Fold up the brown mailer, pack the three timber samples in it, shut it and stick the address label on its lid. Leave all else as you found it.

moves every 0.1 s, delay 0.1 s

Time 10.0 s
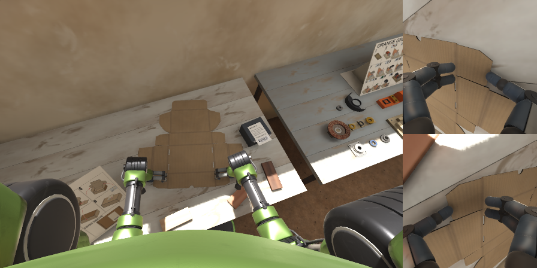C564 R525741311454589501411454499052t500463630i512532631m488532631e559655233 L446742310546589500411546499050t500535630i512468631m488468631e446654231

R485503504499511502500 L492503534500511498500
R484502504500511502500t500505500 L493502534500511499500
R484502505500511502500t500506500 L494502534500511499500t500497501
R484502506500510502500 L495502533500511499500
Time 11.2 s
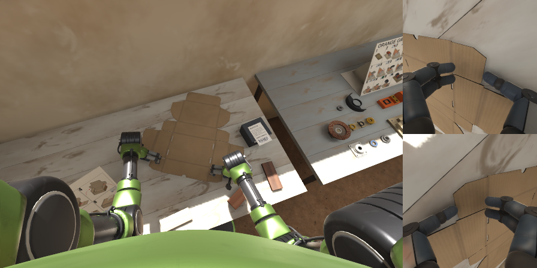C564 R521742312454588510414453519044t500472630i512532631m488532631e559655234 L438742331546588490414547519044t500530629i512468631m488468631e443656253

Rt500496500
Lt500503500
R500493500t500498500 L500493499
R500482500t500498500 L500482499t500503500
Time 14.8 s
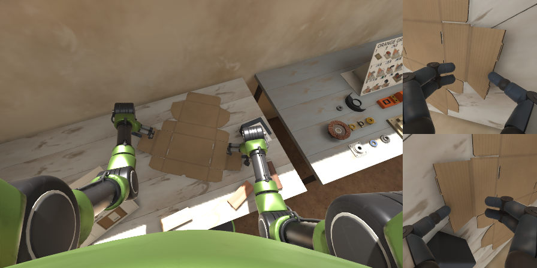C564 R540731337458590510412456519052t500463629i512532631m488532631e554656251 L429730360543590492412543519047t500532627i512468631m488468631e438650280

Rt500521493 L513507494t500483496
R491506501 L508509495t500490500
R503502499t500508501 L495504498t500498503
R516498496t500500504 L482499500t500505506
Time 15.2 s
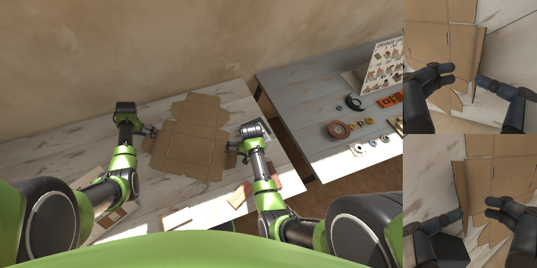C564 R539730337456589510413455518031t500485619i512532631m488532631e554656251 L431730360544589491413545518029t500515620i512468631m488468631e438650280

R526503494t500494507 L474505502t500510508
R529513493t500490507 L471514503t500512507
R525527492t500487506 L476526503t500512505
R516536494t500488504 L485535501t500509502
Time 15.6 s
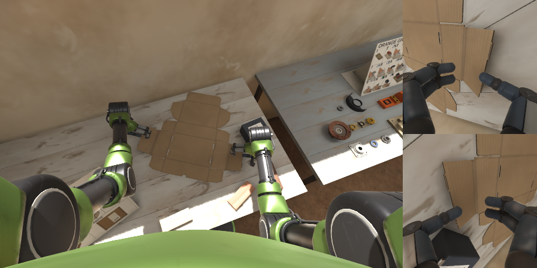C564 R548734334454588509414453518040t500475628i512532631m488532631e555656248 L423734360546588490414547518042t500527629i512468631m488468631e434648283

R505531497 L496530500
R497520500t500496500 L504520499t500503500
R495508501
L504502498
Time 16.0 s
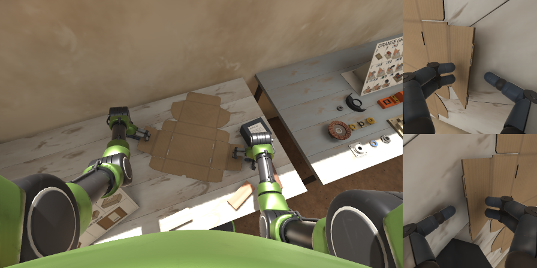C564 R548742334454588509414453518047t500468629i512532631m488532631e555656250 L422742360546588490414547518046t500532629i512468631m488468631e433645288

hold
R499501499
hold
Lt500502501
R502492499t500498501 L499492499
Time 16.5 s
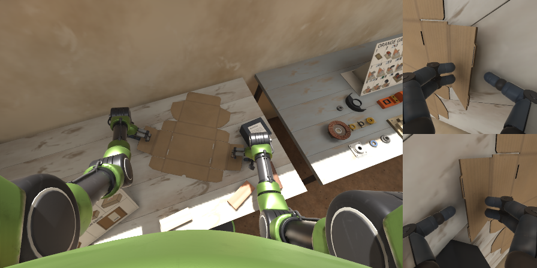C564 R548742334454588510413453518047t500468629i512532631m488532631e555656251 L422742360546588491413547518047t500532629i512468631m488468631e433646288

R505477498 L496477500
R503463505 L503463510t500496501i500505500m500505500
R496455517t500501500 L519455524t500495500
R489456530t500501500 L540457535i500505500m500505500
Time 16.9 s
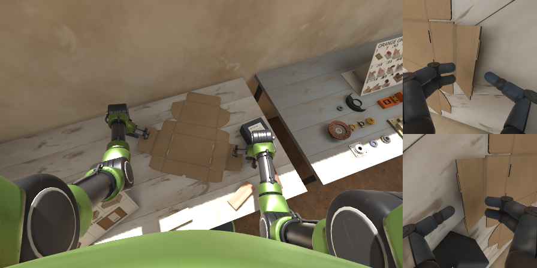C564 R548731337454588510414453518049t500466630i512532631m488532631e555656249 L425731365546588491414547518040t500530630i512472631m488472631e434647286

R486460541501500500500 L557464541t500494500i500505500m500505500
R487467549503500499500 L567472539504500500500t500495500i500505500m500505500
R488473553506500499500 L572477535511499501500t500495500i500505500m500505500
R490478555508501498500 L575479531519499502500t500495500i500505500m500505500
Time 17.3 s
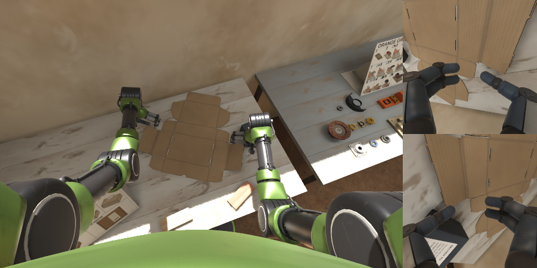C564 R544721350455589512413454517048t500467630i512532631m488532631e555654260 L443723376545589494413545520031t500525630i512477631m488477631e441644292

R491481555510501498500 L576481528525498502500t500495500i500505500m500505500
R492483556510501497500 L576481527528498502500t500495500i500505500m500505500
R492483557511501497500 L576482527529498502500t500495500i500505500m500505500
R491481557511501497500 L575481528529498502500t500495500i500505500m500505500
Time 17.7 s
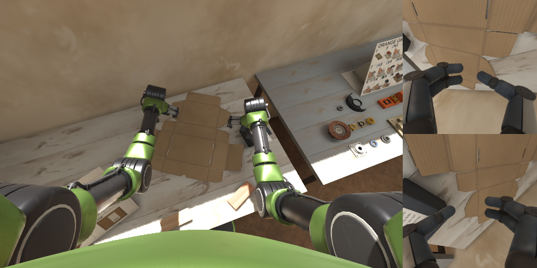C564 R541715373458588524412455512048t500467630i512532631m488532631e553651274 L471716388541588525411533531018t500518630i512483631m488483631e449648285

R491479557511501497500 L575479530529497502500t500495500i500505500m500505500
R491480550509501497500 L566478528526498502500t500495500i500505500m500505500
R492482538508500498500 L552480522521498501500t500495500i500505500m500505500
R494487523 L533485514514499500500t500495500i500505500m500505500
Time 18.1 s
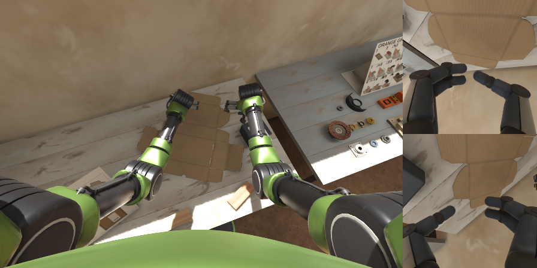C564 R538709388461586533411456508048t500467630i512532631m488532631e551647284 L491709397538578549409522536006t500512630i512489631m488489631e457647283

R497492511503500499500 L516491506t500495500i500505500m500505500
Lt500495500i500505500m500505500
Lt500495500i500505500m500505500
Lt500496497i500503498m500503498
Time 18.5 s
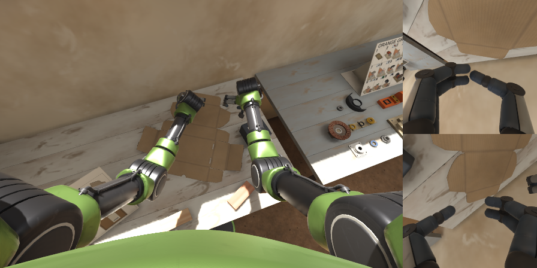C564 R537707390461586534410457508048t500467630i512532631m488532631e551646287 L494708399538576552409521537000t500506630i512494631m488494631e458647283

Lt500491494i500507496m500507496
R500500499 Lt500487490i500510494m500510494
R500504499e500504502 L500504499e501504502
R500512499e500512502 L500512499t500494496i500505497m500505497e501511502
R500522499e500520502 L500522499t500499500i500501500m500501500e501520503
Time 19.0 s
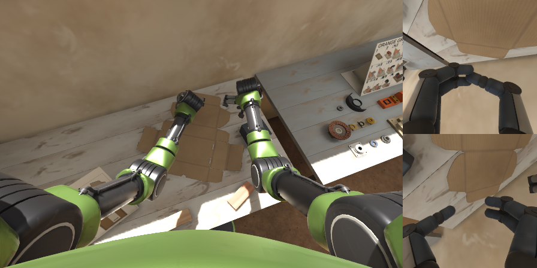C564 R537708390461586534410457508048t500467630i512532631m488532631e551646286 L494708399539576552409521537000t500502626i512497629m488497629e458648283

R500529499e500525502 L500529499t500503502i500498502m500498502e501525503
R500533499e500527502 L500533499e501526503
R499531499e500527502 L499531499e501526502
R499528499e500526502 L499527499e501526502
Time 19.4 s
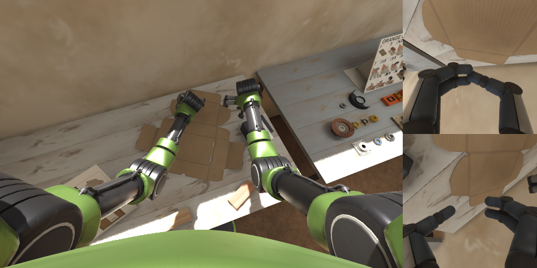C564 R537709390461586534410457507048t500467630i512532631m488532631e551647287 L494709399539576552409521537000t500505628i512496630m488496630e458648284

R499524499e500526502 L499524499e500526502
R500520498e500527501 L500520498t500499500e500527501
R500512499e500520501 L500513499i500501500m500501500e500520501
L500505499i500501499m500501499
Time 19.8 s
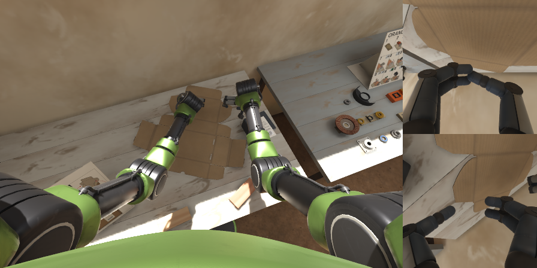C564 R537708390461586534410457508048t500467630i512532631m488532631e551646286 L494708399539576552409521537000t500504628i512496631m488496630e458647283

hold
hold
hold
hold
Li500501500m500501500
